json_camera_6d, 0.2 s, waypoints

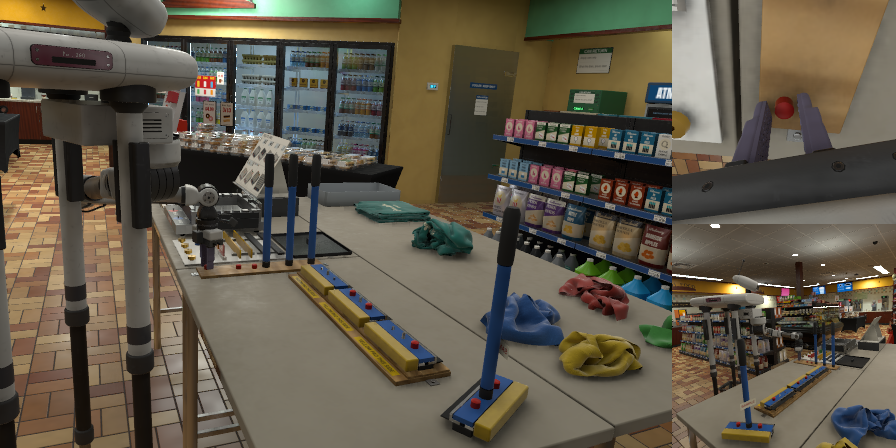R -412 128 1713, -6 97 24, 69 21 -70, 27. Base. Camera 583, 6 -97 -24
{"arm": {"position": [-0.412, 0.128, 1.713], "rotation": [0.724, -0.119, 0.679, 0.687, 0.213, -0.695], "gripper": 0.027}, "base": [0.000, 0.000, 0.000]}

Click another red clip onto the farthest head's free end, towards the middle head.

{"arm": {"position": [-0.412, 0.128, 1.712], "rotation": [0.725, -0.119, 0.679, 0.686, 0.212, -0.695], "gripper": 0.000}, "base": [0.000, 0.000, 0.000]}
